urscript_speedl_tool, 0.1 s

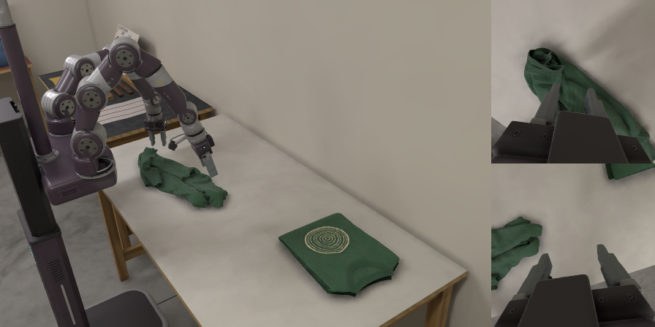R -181 864 1482, 22 97 6, 37 -3 -93, 78. L -473 1038 2038, -1 100 -1, 98 1 -18, 44. Base. Camera 1137, -3 50 87, 100 6 0

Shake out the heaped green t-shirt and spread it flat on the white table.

speedl(in_tool([-0.069, -0.165, 0.020, 0.05, -0.12, -0.34]), a=5) # right
rq_move(43) # right
speedl(in_tool([-0.003, 0.026, -0.008, 0.02, 0.01, 0.75]), a=5) # left
rq_move(136) # left
set_base([0.000, 0.000, 0.00])
